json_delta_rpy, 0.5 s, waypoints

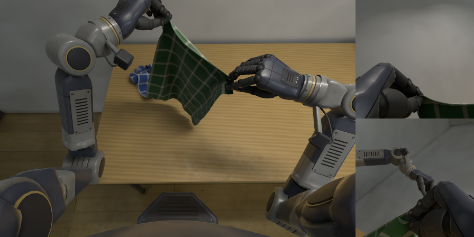R 381 -131 1150, 42 67 -61, 5 66 75, 0, tips 13 41 124, 22 47 125, 3 49 126, -11 43 120, -27 49 110. L 532 35 1221, 56 -58 -60, -53 31 -79, 0, tips 18 -49 123, 22 -57 127, 5 -41 122, -12 -47 121, -27 -48 109. Base. Head 0 60. Camera 99 0 1479, 50 0 -87, 0 -100 0

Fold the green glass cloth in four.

{"right": {"position": {"x": -27.4, "y": 23.1, "z": 16.3}, "rotation": {"roll": 1.7, "pitch": 6.5, "yaw": 8.1}, "thumb": {"thumb_x": 7.1, "thumb_y": 38.2, "thumb_z": -22.4}, "index": {"index_x": -4.1, "index_y": -20.6, "index_z": -11.7}, "middle": {"middle_x": 2.6, "middle_y": -12.7, "middle_z": -7.4}, "ring": {"ring_x": -0.2, "ring_y": 0.0, "ring_z": -0.9}, "little": {"little_x": -0.1, "little_y": -0.1, "little_z": 0.0}}, "left": {"position": {"x": -13.5, "y": 25.3, "z": -24.6}, "rotation": {"roll": -0.2, "pitch": 1.1, "yaw": -13.6}, "thumb": {"thumb_x": 2.0, "thumb_y": -32.1, "thumb_z": -19.9}, "index": {"index_x": -3.9, "index_y": 28.2, "index_z": -13.4}, "middle": {"middle_x": -0.3, "middle_y": 4.1, "middle_z": -3.4}, "ring": {"ring_x": 0.0, "ring_y": -0.3, "ring_z": -0.1}, "little": {"little_x": 0.1, "little_y": -0.7, "little_z": 0.0}}, "base": {"forward": 0.0, "left": 0.4, "turn_left": 0.0}, "head": {"pan": -0.1, "tilt": 0.0}}
